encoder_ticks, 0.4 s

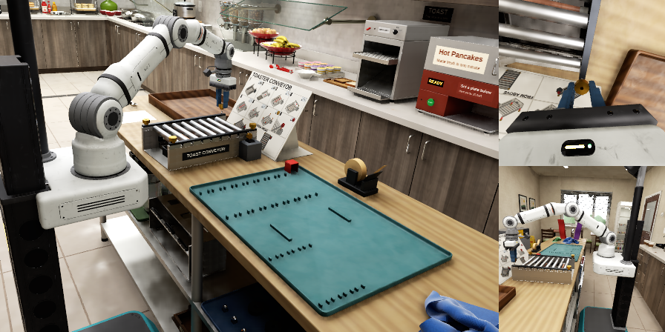R joints -30 55 56 0 69 -167, 674 354 149, 0 0 -100, -29 96 0, 27. Torso joints 582. Base. Camera -242 -1178 635, 53 75 -39, 83 -55 6
1707,2674,2685,2049,2831,147,27,582,0,0,2048

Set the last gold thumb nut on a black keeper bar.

1707,2686,2695,2049,2807,147,0,582,0,0,2048
